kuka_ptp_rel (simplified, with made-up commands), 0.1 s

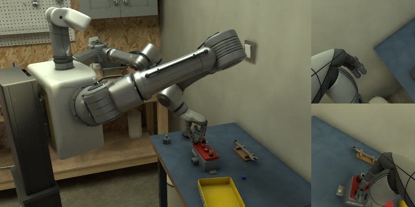R joints 105 50 -110 126 -117 81 -44, 500 -172 83, 1 0 -100, 83 -55 1, 1, tips 17 38 134, 18 62 136, 7 49 68, -11 46 61. L joints 73 61 -67 129 55 -74 70, 605 126 183, 0 0 -100, -95 31 0, 67, tips 12 -9 134, 26 -92 136, 6 -93 136, -11 -44 71. Torso joints 705. Base. Camera -232 -1016 692, 50 78 -37, 83 -55 -4

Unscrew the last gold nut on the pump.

R: PTP_REL {A1 -0.03, A2 -0.21, A3 0.11, A4 -0.21, A5 0.54, A6 0.51, A7 0.67}
R: GRIP(1.4)
R: SET_thumb({thumb_x 0.0, thumb_y -1.0, thumb_z 0.0})
L: PTP_REL {A1 0.04, A2 -0.03, A3 -0.01, A4 0.05, A5 -0.01, A6 -0.07, A7 0.06}
L: GRIP(66.7)
